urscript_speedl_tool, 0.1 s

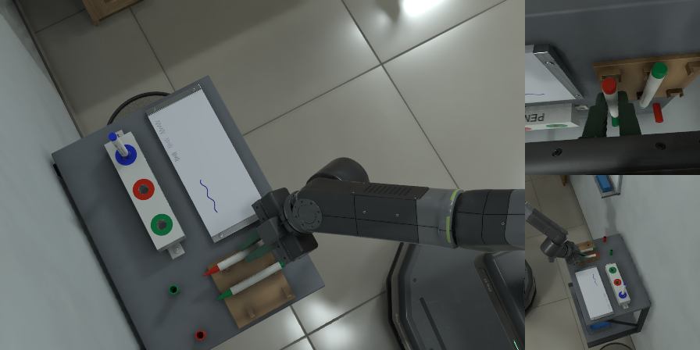R -17 1146 141, -60 73 -33, 48 -1 -88, 11. Base. Camera 1181, 0 97 23, 100 0 0

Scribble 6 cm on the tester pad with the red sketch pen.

speedl(in_tool([-0.087, -0.041, -0.094, 0.07, -0.04, 0.97]), a=5)
rq_move(254)
set_base([0.000, 0.000, 0.00])
